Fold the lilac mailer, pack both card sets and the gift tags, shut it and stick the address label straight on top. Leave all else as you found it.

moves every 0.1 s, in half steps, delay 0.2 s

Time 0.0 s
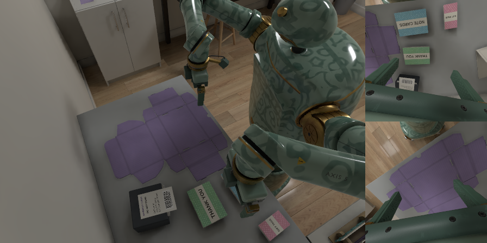C555 R507654390500600500515500401110e508600462 L528642293500600501516501401110e598584271

hold
B499497502
B496490508
L501498503 B493480517
R502498505 B490471525
B487462531
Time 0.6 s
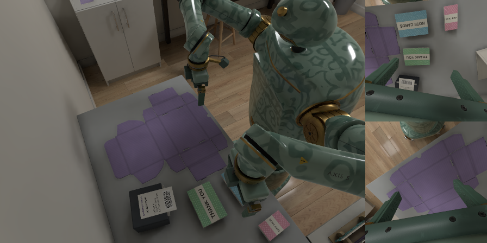C555 R508654391500600500516500401110e507600463 L530642294500600501518501402110e599584273

B484455537
B483450541
B483447544
B482446544
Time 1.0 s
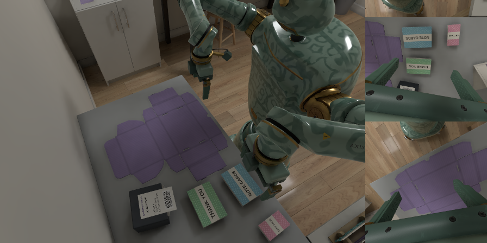C555 R511654399500600500525500403110e505600469 L543642304500600501527501404110e612584288

B483448543
B484452540
B486458535
B488466529
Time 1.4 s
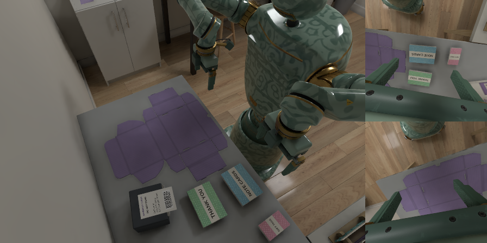C555 R515654409500600500537500407110e499600478 L558642319499600501539501408110e629584311

B491474521
B494484514
B497493506
hold
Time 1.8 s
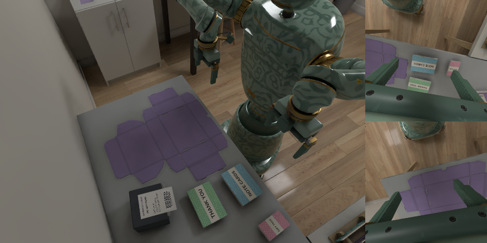C555 R516654416500600500545500410110e495600484 L566642330499600501546501411110e638584329

hold
hold
hold
hold
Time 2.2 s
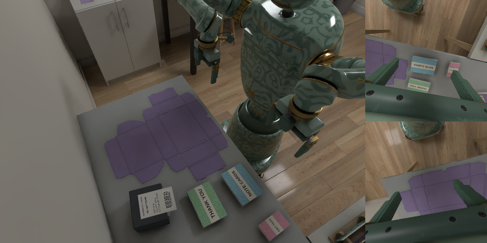C555 R516654416500600500545500411110e494600484 L567642330499600501546501411110e640584331

hold
R487500510495514488493
R470500519489532472482
R447500534484550460500
R432502542482560453489
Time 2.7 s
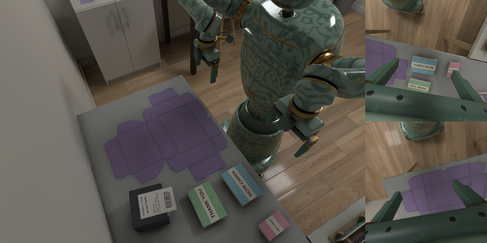C555 R516654416503600498542497409103e493601486 L567642330499600501546501411110e640584331

R427506551485564453500
R426508556486562454491
R432510558490558460500
R431514562493556462492
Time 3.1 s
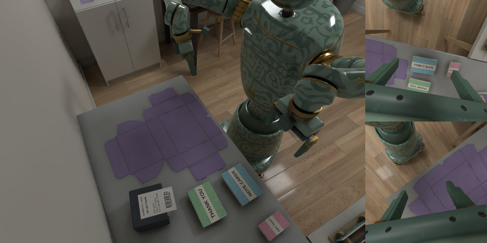C555 R503655425529593480500479402081e489615506 L567642330499600501546501411110e640584331

R434514565496554465500
R434516568496554465491
R439516572498552469500
R441518573498550472493
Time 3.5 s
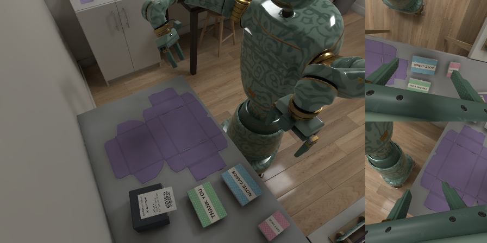C555 R488657437542581459455479413064e492626525 L567642330499600501546501411110e640584331

R444516575498548475500
R449516578499546476496
R459512567501538480500
R471510549502528486500
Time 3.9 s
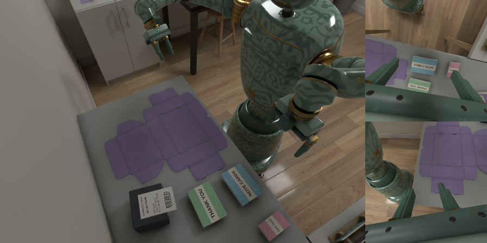C555 R476661453540571442424491436048e499632539 L567642330499600501546501411110e640584331

R486504525
R496500507501504498500
hold
R500500500
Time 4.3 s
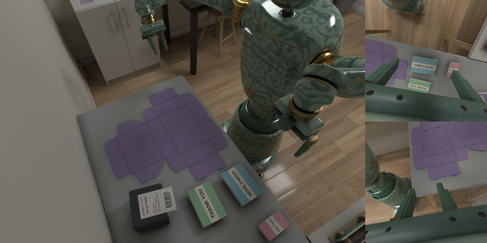C555 R470663463535567434412500453044e504633546 L567642330499600501546501411110e640584331

hold
L500500500
L501504496500498503500
L499510492500496506500
L498516487499496507500e512514492
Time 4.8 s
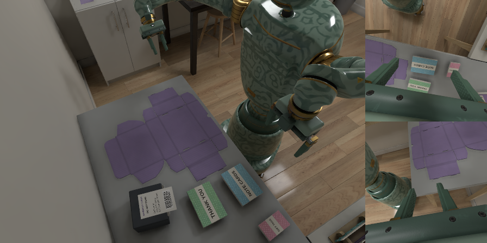C555 R469663463535567434411500453044e504633546 L567642330499600501546501411110e640584331

L496522483499496510500e515518492
Re503492503 L494526479498494514500e520524488
L491532477499494517500e524532484
L488538477499494520500e524538481
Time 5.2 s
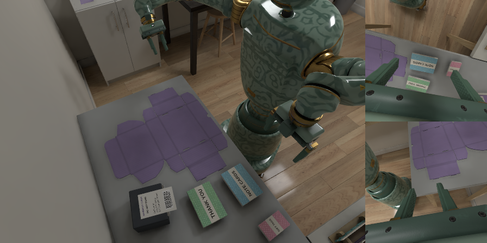C555 R469663463535567434412500453044e504633546 L566646327493600500549504413110e642587330

L484544479499494523500e524544481
L477546481499496526500e525552480
L472550484499498528500e524558478
L464552493500500534500e522566477
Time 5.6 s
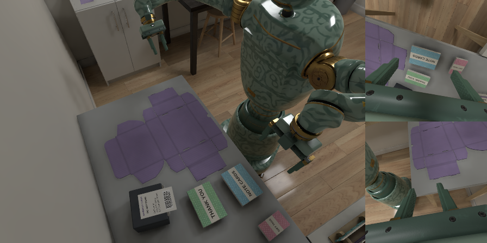C555 R469663463535567434412500453044e504632546 L563653323481598499552510415110e646594326

L455550504500504537500e522572477
L446544517502508541500e514578478
L436540532502512544500e507586477
L427526546503516549500
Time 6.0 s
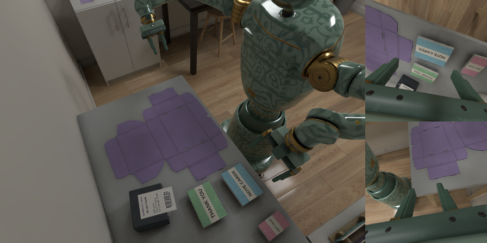C555 R469663463535567434412500453044e504632546 L555665322456590500546523415110e651607321

L419510558500522555500
L415486566496526560500
L413464571491530566500
L413442571486532572500e467584490
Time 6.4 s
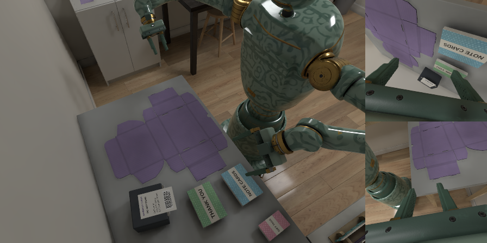C555 R469663463535567434412500453044e504632546 L541670330431572507528536411110e651625317

L419420568481534575500e458572491
L429402565471534580500e448562493
L441396560463530581500e448554493
L452392562454530582500
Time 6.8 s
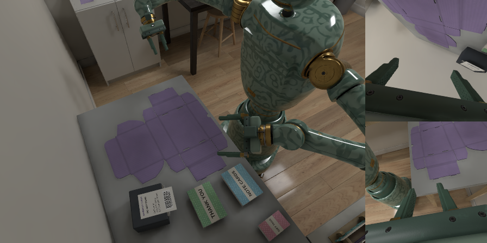C555 R469663463535567434412500453044e504632546 L522656346407527523485528405110e644643314

L467392569447530584500
L482402577444528584500
L494418590441528584500e422534502
L507436603437530583500e418526504
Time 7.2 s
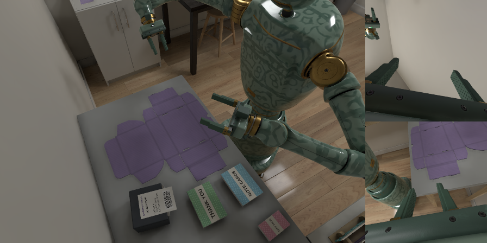C555 R469663463535567434412500453044e504632546 L513635360411483542461479410110e632653313

L519460613435532579500e415516507
L528484621434536575500e414506508
L533508622433538572500
L534530618430538569500
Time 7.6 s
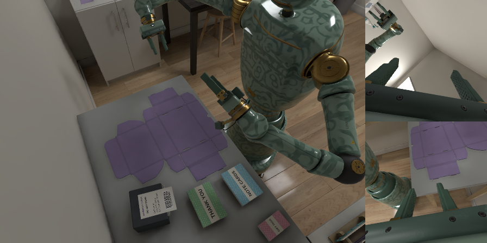C555 R469663463535567434412500453044e504632546 L515623383441464572474424441110e615658314

L534552608430540567500
L532570595428542562500e416476518
L526584577429542558500e421472522
L518594560428540554500e424464525
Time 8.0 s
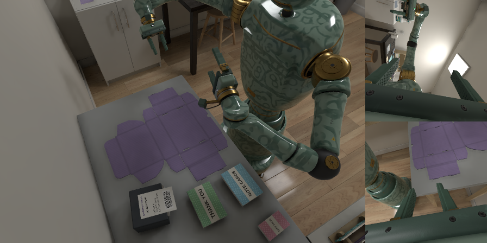C555 R469663463535567434412500453044e504632546 L522631407479486597509401488110e597655316

L512596539429540547500e431458525
L504596520430538543500e433454529
L495590503431536538500e440452530
L486584488432534534500e444452531
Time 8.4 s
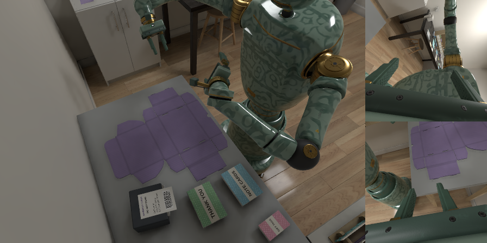C555 R469663463535567434412500453044e504632546 L525651418504533594547416527110e581649321

L478572476433530529500e452452532
L473560467435526526500e455452535
L473546461441524523500e461454533
L471536457443520520500e466458531
